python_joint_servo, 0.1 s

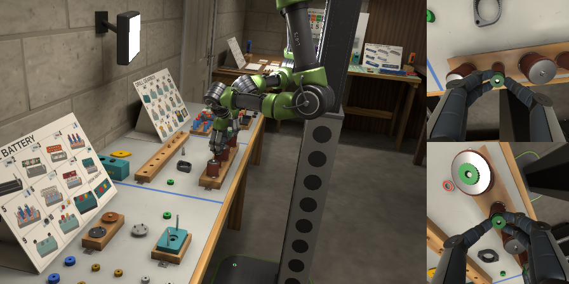R joints -60 -27 115 -39 -84 -94, 244 -68 103, -1 1 -100, -92 38 1, 15, tips 0 -17 144, 12 16 146, -12 14 146. L joints -21 -30 117 39 -82 94, 240 90 103, 1 2 -100, -21 -98 -2, 15, tips 0 18 144, 12 -15 146, -12 -15 146. Torso joints 836. Base. Camera -20 1394 648, 20 -91 -36, -97 -24 8
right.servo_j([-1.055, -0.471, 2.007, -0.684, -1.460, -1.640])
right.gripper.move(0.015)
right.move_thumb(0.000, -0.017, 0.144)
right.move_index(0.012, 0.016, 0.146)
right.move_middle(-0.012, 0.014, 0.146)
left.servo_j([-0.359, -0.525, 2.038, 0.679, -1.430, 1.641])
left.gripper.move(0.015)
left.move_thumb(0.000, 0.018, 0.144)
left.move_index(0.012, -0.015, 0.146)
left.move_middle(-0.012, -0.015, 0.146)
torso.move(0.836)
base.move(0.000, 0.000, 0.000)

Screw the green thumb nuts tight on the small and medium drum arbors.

right.servo_j([-1.025, -0.351, 1.925, -0.632, -1.892, -1.168])
right.gripper.move(0.000)
right.move_thumb(0.000, -0.007, 0.141)
right.move_index(0.012, 0.008, 0.144)
right.move_middle(-0.012, 0.008, 0.144)
left.servo_j([-0.380, -0.402, 1.959, 0.632, -1.873, 1.167])
left.gripper.move(0.001)
left.move_thumb(0.000, 0.009, 0.141)
left.move_index(0.012, -0.007, 0.143)
left.move_middle(-0.012, -0.008, 0.144)
